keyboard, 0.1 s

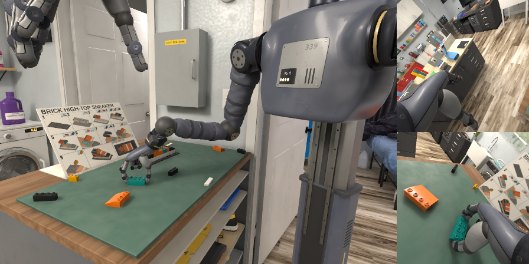R -218 343 768, 0 100 0, -100 0 5, 59, tips 15 10 124, 24 84 125, 6 84 125, -10 40 64, -21 39 58. L -126 -26 275, 0 100 0, 84 0 55, 96, tips 15 12 123, 21 -106 124, 4 -106 125, -13 -107 122, -28 -104 102. Base. Camera 371, 0 21 98, 100 -2 0

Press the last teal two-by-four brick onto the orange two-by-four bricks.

R> x15 thumb 0 -4 0 ring 0 0 -2 little 0 0 -1
